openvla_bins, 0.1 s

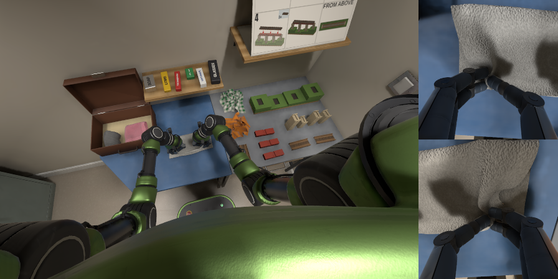R -41 31 986, 0 41 91, 97 -21 10, 0, tips 0 -6 141, 12 9 144, -12 9 144. L -182 62 973, 0 41 91, 97 -21 10, 0, tips 0 7 141, 12 -8 144, -12 -8 144. Base. Camera 939, 0 -41 -91

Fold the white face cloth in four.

129 130 128 128 128 128 0 128 128 128 128 128 128 128 128 128 128 129 128 128 128 128 0 128 128 128 128 128 128 128 128 128 128 128 128
